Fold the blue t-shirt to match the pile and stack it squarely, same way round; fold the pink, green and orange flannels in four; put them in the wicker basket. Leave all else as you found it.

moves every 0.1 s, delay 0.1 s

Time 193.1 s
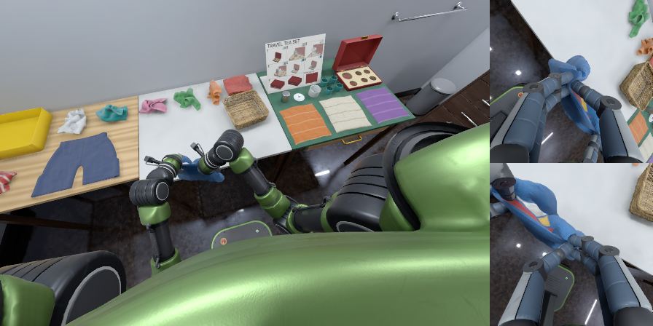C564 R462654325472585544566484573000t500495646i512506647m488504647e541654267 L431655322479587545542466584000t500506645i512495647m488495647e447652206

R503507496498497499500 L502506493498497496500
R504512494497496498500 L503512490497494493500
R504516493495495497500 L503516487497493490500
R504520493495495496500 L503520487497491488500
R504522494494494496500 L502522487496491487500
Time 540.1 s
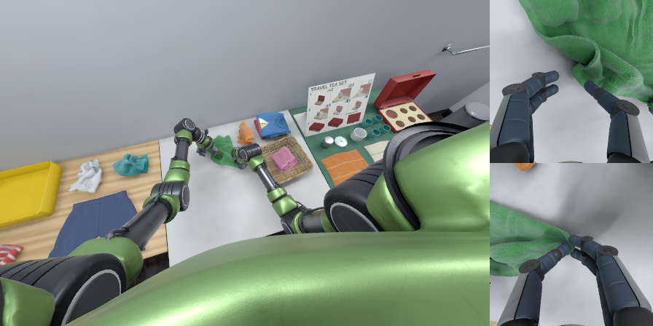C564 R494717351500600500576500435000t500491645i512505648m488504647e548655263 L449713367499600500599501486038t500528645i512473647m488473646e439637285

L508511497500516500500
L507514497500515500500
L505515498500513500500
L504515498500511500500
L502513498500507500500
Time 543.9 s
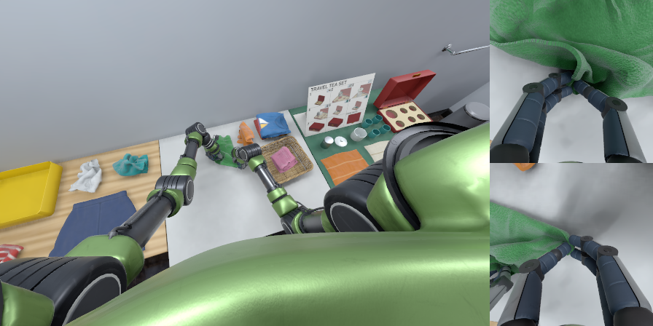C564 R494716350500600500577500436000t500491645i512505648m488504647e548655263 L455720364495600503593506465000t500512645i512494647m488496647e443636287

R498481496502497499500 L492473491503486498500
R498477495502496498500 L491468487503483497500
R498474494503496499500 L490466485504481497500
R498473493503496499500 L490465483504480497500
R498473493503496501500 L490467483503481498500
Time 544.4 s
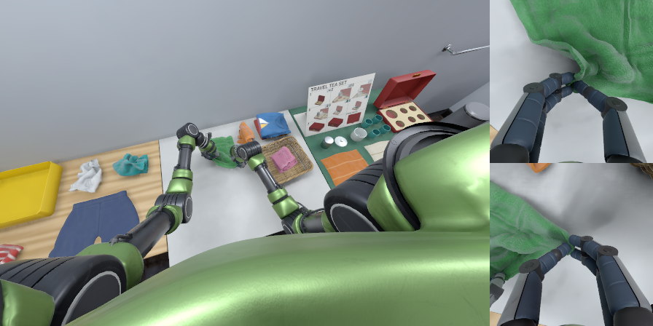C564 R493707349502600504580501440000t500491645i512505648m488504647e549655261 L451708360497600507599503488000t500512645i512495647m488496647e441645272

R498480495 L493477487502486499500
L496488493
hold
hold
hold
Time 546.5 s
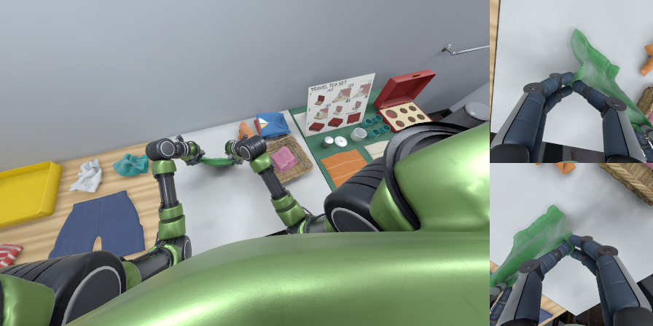C564 R489675339496599516588511453000t500491645i512505648m488504647e552655256 L442675337496598517583494555000t500510644i512496647m488496647e442655238

R498470489502496500500 L497470473502484498500
R498470489502496500500 L497470472502484498500
R498471489503497500500 L498470473502484498500t500475486
R498472489503497500500 L499472474503485498500
R498474490 L499474475503486498500
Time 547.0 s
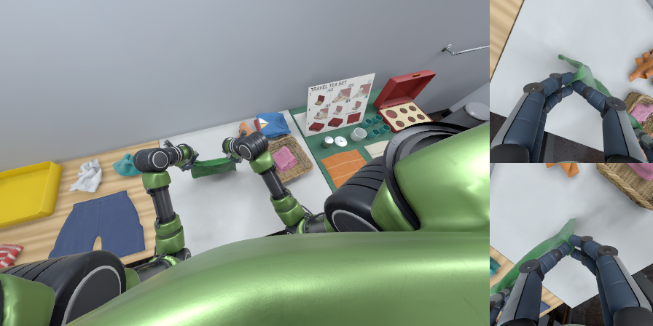C564 R488663335495598519590513458000t500491645i512505648m488504647e551655258 L440662327495598520568489573000t500509644i512495647m488498646e444655229

R499478492502498500500 L500478478502489498500m500513492
R499483494 L500483483501491499500
R500489496501499500500 L501490490
L501495495500497500500
hold
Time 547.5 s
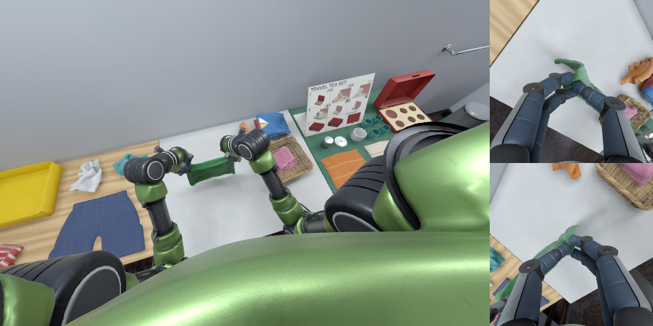C564 R487655333494597522591514460000t500491645i512505648m488504647e550655260 L440655320494597521557486581000t500509643i512495647m488504643e444655225

L500499498
hold
hold
hold
hold
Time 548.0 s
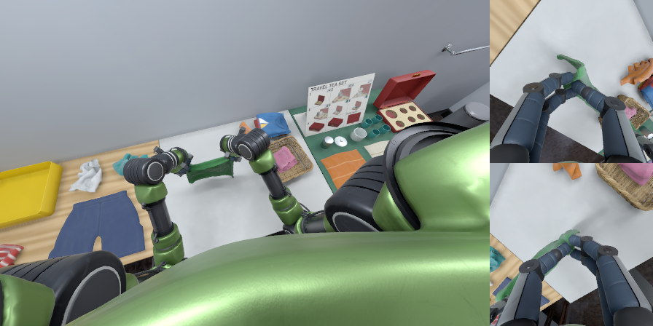C564 R487655333494597522591514460000t500491645i512505648m488504647e550655260 L440655319494597521557486581000t500509643i512495647m488504643e444655225

hold
hold
hold
hold
hold
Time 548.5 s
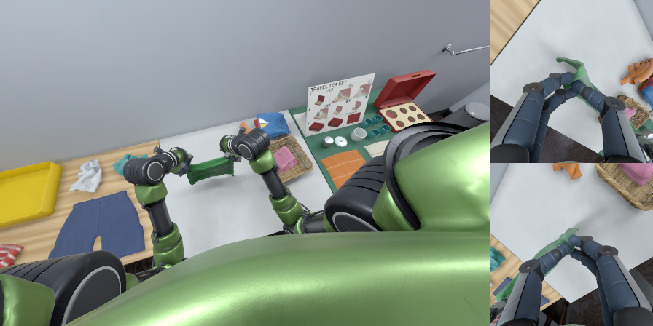C564 R487655333494597522591514460000t500491645i512505648m488504647e550655260 L440655319494598521557486581000t500509643i512495647m488504643e444655225

hold
hold
hold
hold
hold
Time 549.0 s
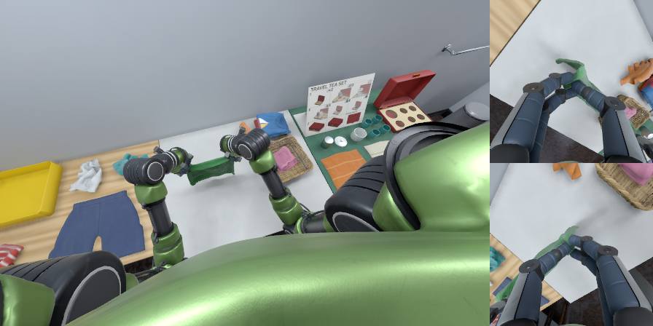C564 R487655333494597522591514460000t500491645i512505648m488504647e550655260 L440655319494598521557486581000t500509643i512495647m488504643e444655225

hold
hold
hold
hold
hold
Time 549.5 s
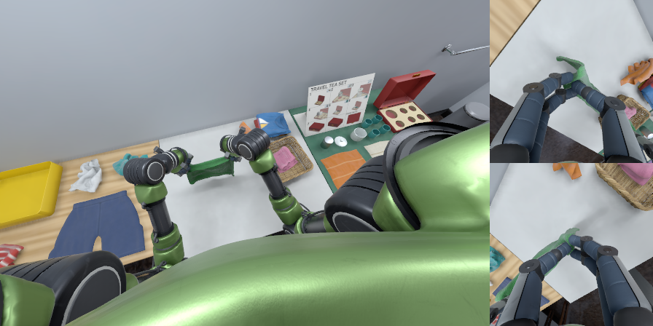C564 R487655333494597522591514460000t500491645i512505648m488504647e550655260 L440655319494598521557486581000t500509643i512495647m488504643e444655225

hold
hold
hold
hold
hold
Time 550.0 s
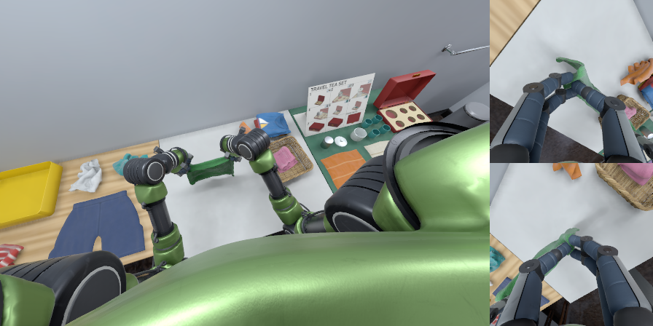C564 R487655333494597522591514460000t500491645i512505648m488504647e550655260 L440655319494598521557486581000t500509643i512495647m488504643e444655225

hold
hold
hold
hold
hold
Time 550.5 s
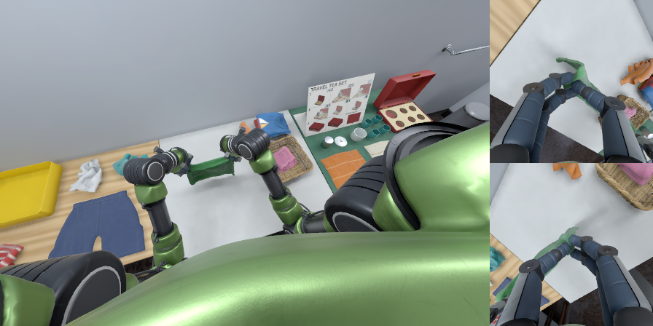C564 R487655333494597522591514460000t500491645i512505648m488504647e550655260 L440655319494598521557486581000t500509643i512495647m488504643e444655225

hold
hold
hold
hold
hold
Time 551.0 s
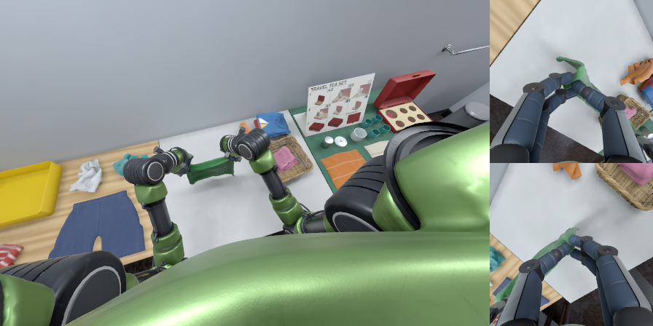C564 R487655333494597522591514460000t500491645i512505648m488504647e550655260 L440655319494598521557486581000t500509643i512495647m488504643e444655225

hold
hold
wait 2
R501502497500499500500 L501504498
R502504496 L501508496500501500500
R502508495500498500500 L501515494
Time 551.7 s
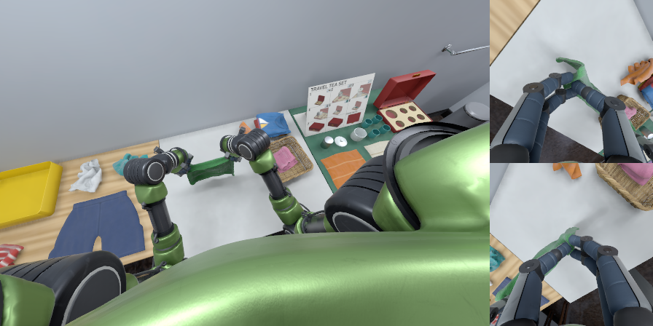C564 R487656332494597521591514461000t500491645i512505648m488504647e550655259 L440656319494598521557486581000t500509643i512495647m488504643e444655224

R503511495 L501519494500502501500
R502515495500498500500 L501524495500502501500
R502517496501497499500 L501526496500503501500
R501520499501496499500 L500528498500504501500
R500521501501495499500 L499528501500504501500
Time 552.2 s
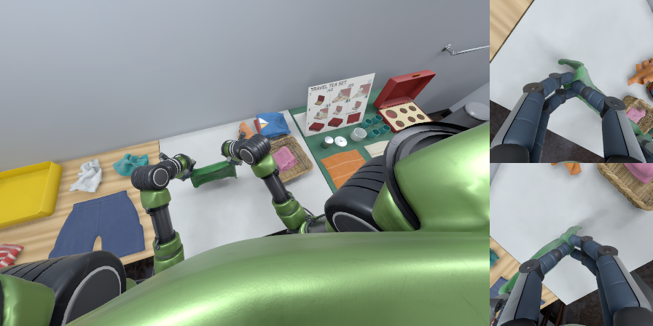C564 R488662331494597522592514464000t500491645i512505648m488504647e553655255 L441666318494598521560487579000t500509644i512495647m488504643e445654217

R499523504500496499500 L498528503500504501500
R499522506500497499500 L498527506
R498522510 L497525510500502500500
R497522514500499500500 L496523514
R495521518 L494521517
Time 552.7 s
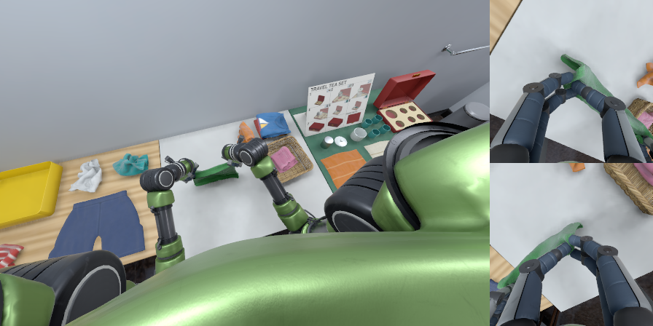C564 R487671334494598521594512468000t500491645i512505648m488504647e554655254 L440677321494598521563487577000t500509644i512495647m488504643e446654216

R494521520 L494520519
R495520520 L494520519
R495521519 L495520519
R495520518 L495519518
R495520518 L495519518
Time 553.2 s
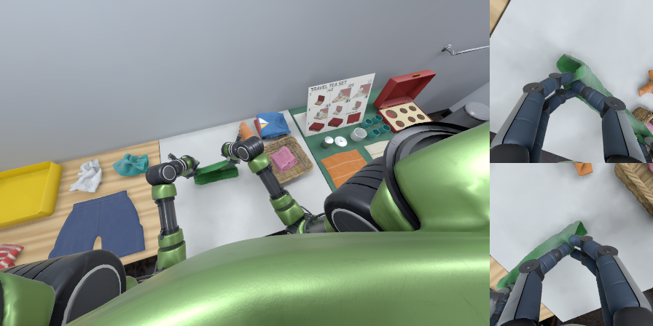C564 R485681343494598521594513469000t500491645i512505648m488504647e551655258 L437686329494598521563487576000t500509644i512495647m488504643e445655222

R495520518 L494519518
R495520518 L494519518
R495520518 L494519518
R496521517 L495519517
R496520517 L495519516
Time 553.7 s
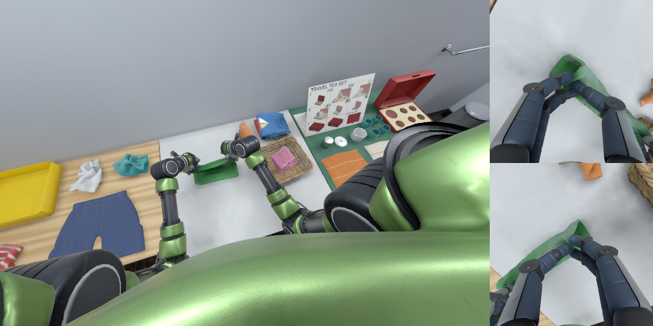C564 R482689350494598521594513468000t500491645i512505648m488504647e548655262 L435694337494598521563487576000t500509644i512495647m488504643e444655228

R496519515 L495518515
R497515513 L496515512
R498511510 L497511510
R499506505
R500503502
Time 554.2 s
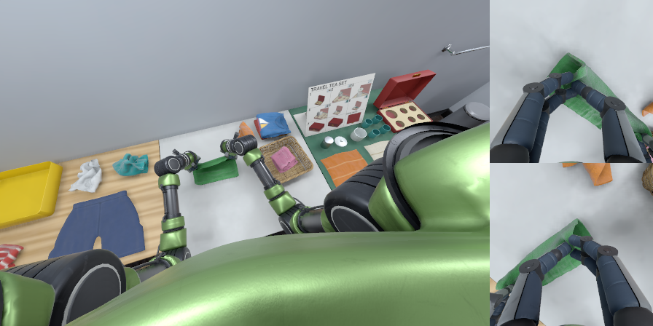C564 R481696356494598521594513469000t500491645i512505648m488504647e546655265 L433700342494598521563487577000t500509644i512495647m488504643e443655232

L500500500
hold
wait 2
R501501497500499500500 L500500498499501500500
R502503495499498499500 L499502496497502499500
R504507492497497498500 L499504494494504499500
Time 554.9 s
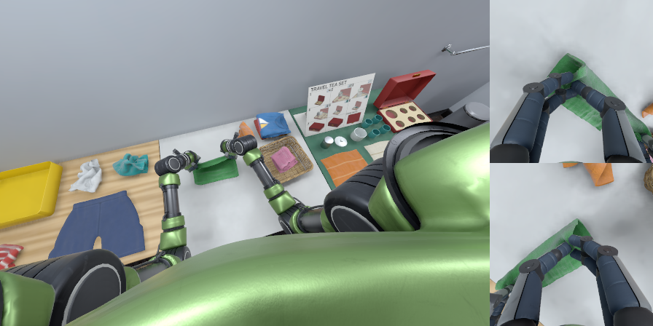C564 R481696356494598521594513469000t500491645i512505648m488504647e546655265 L433701342494598521564488576000t500509644i512495647m488504643e443655233

R505510491495496498500 L499506492492504498500
R506512489494496498500 L499508491491505498500
R506513488494495498500 L499509490490506498500
R506514487494495497500 L498509490489506498500
R506514487494495497500 L498510489489506498500
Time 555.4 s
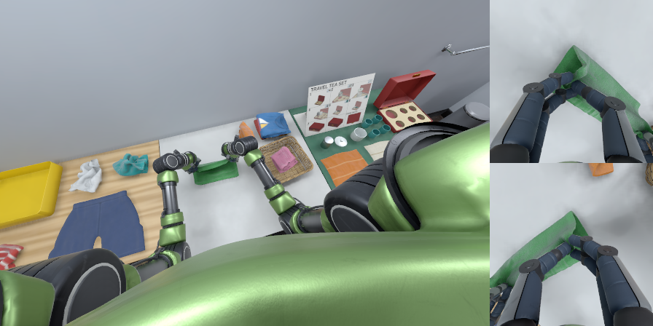C564 R483701352495599514596508474000t500491645i512504648m488504647e546655265 L433704339498600510569494573000t500509644i512495647m488504643e442655238

R507514487494495497500 L499510489489506497500
R507514487493495497500 L499510489489506497500
R506514487492495497500 L500509489489506497500
R506514487492495497500 L499510489489506497500
R506514487492495498500 L499510489489506496500
